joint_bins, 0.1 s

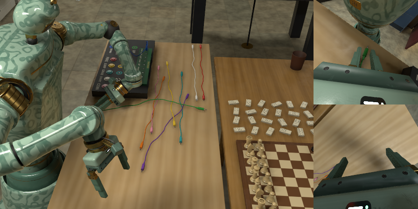R joints 137 82 -108 115 -131 110 -161, 484 -444 1002, 32 -13 -94, -39 -92 -1, 110. L joints 85 53 -107 109 156 -87 96, 288 161 786, -73 -45 -51, -52 85 0, 25. Torso joints 221. Base. Camera 663 -1176 1840, -6 79 -60, 100 8 1

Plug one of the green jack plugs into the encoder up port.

128 128 128 128 128 128 128 255 127 128 128 128 127 129 127 59 128 128 128 128
